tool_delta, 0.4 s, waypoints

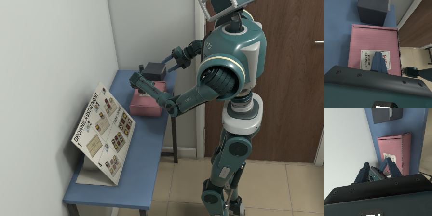R -44 1078 1717, -81 57 11, 56 82 -8, 50. L -150 1185 1665, 21 75 63, 94 2 -33, 0. Base. Camera 1273, -4 62 78, 100 6 0

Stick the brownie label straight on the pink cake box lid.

R500500500501500500500 L497525510500500500500 B501500500
